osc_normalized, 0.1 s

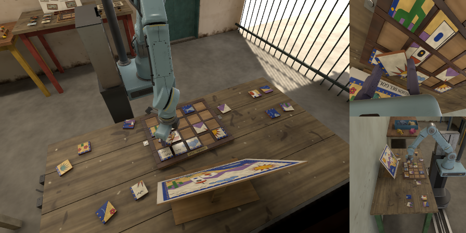R 3 -480 69, -1 0 -100, 67 74 0, 51. Base. Camera -113 -899 656, 22 63 -75, 93 -37 -4

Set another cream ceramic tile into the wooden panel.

[0.173, -0.038, -0.005, 0.000, 0.000, 0.210, -0.29, 0.000, 0.000, 0.000]
